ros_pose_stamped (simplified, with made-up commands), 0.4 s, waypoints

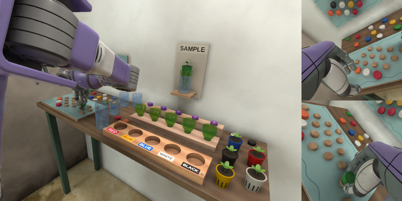R 460 131 851, 0 0 -100, 97 26 0, 25, tips 15 26 124, 23 66 125, 7 66 125, -10 43 57. L 414 331 967, 0 0 -100, -100 1 0, 33, tips 15 -23 124, 24 -70 125, 6 -71 126, -10 -41 65. Base. Camera -156 -465 1189, 89 29 -36, 32 -95 4
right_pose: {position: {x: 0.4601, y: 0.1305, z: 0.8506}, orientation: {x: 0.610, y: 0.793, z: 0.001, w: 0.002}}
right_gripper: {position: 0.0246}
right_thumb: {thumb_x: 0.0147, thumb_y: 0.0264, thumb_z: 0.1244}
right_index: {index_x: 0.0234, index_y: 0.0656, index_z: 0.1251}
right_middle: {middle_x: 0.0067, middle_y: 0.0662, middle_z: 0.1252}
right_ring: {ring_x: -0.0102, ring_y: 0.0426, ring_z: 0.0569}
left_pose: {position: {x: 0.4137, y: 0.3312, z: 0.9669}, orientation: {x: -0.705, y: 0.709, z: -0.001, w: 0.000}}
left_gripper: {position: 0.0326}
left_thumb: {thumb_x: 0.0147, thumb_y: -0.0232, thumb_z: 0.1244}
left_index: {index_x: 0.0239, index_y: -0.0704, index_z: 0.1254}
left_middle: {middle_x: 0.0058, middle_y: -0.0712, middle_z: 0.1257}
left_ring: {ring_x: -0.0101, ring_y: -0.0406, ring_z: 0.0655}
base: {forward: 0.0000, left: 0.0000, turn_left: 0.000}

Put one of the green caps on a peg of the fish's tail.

right_pose: {position: {x: 0.4601, y: 0.1305, z: 0.8467}, orientation: {x: 0.613, y: 0.790, z: 0.001, w: 0.001}}
right_gripper: {position: 0.0086}
right_thumb: {thumb_x: 0.0159, thumb_y: 0.0383, thumb_z: 0.1214}
right_index: {index_x: 0.0224, index_y: 0.0606, index_z: 0.1241}
right_middle: {middle_x: 0.0057, middle_y: 0.0611, middle_z: 0.1232}
right_ring: {ring_x: -0.0102, ring_y: 0.0424, ring_z: 0.0566}
left_pose: {position: {x: 0.4135, y: 0.3316, z: 0.9667}, orientation: {x: -0.705, y: 0.709, z: -0.001, w: 0.000}}
left_thumb: {thumb_x: 0.0149, thumb_y: -0.0232, thumb_z: 0.1244}
left_ring: {ring_x: -0.0101, ring_y: -0.0406, ring_z: 0.0656}
base: {forward: -0.0001, left: -0.0005, turn_left: 0.001}
